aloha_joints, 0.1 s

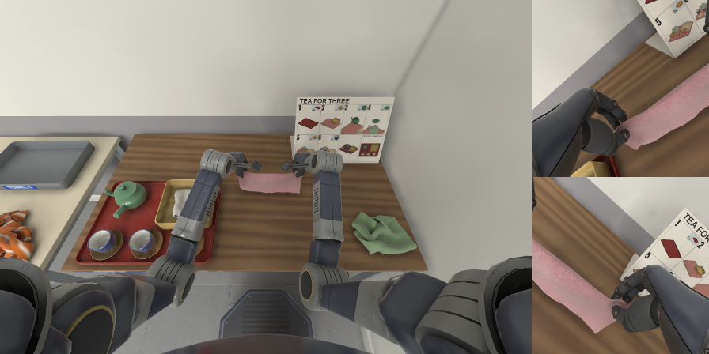R joints -37 25 42 84 -5 -66 -13, 566 -124 139, 2 6 -100, 99 12 3, 0, tips 16 42 122, 24 58 125, 5 57 124, -10 43 56, -22 42 51. L joints 2 23 -19 83 3 -66 12, 566 92 141, 2 -6 -100, -99 12 -2, 2, tips 16 -41 123, 24 -58 125, 6 -58 125, -10 -43 56, -22 -42 51. Torso joints 714. Base. Head 0 54. Camera 107 0 765, 58 0 -82, 0 -100 0
[0.037, 0.393, -0.331, 1.456, 0.053, -1.158, 0.210, 0.02, 0.016, -0.041, 0.123, 0.024, -0.058, 0.125, 0.006, -0.058, 0.125, -0.010, -0.043, 0.056, -0.022, -0.042, 0.051, -0.646, 0.440, 0.726, 1.471, -0.096, -1.154, -0.228, 0.00, 0.016, 0.042, 0.122, 0.024, 0.058, 0.125, 0.005, 0.057, 0.124, -0.010, 0.043, 0.056, -0.022, 0.042, 0.051, 0.714, 0.000, 0.000, 0.000, -0.002, 0.951]

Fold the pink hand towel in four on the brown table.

[0.046, 0.320, -0.333, 1.506, 0.034, -1.111, 0.206, 0.00, 0.019, -0.065, 0.112, 0.021, -0.046, 0.120, 0.005, -0.047, 0.119, -0.010, -0.043, 0.056, -0.021, -0.041, 0.052, -0.685, 0.360, 0.734, 1.521, -0.052, -1.110, -0.201, 0.00, 0.018, 0.065, 0.112, 0.022, 0.047, 0.120, 0.005, 0.047, 0.119, -0.010, 0.043, 0.056, -0.021, 0.041, 0.051, 0.714, 0.000, 0.000, 0.000, -0.002, 0.951]
